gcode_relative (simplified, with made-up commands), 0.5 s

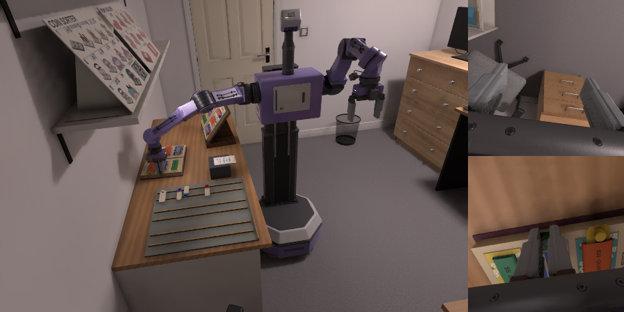R 193 -741 46, 0 0 -100, -7 -100 0, 12. L 589 139 410, 0 0 -100, 0 100 0, 94. Base. Camera 1563 -453 884, -86 7 -51, 13 99 -8

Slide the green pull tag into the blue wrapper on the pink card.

T1 G91 G1 X-4.6 Y0.3 Z0.0 A0.0 B0.0 C0.0 S9.8
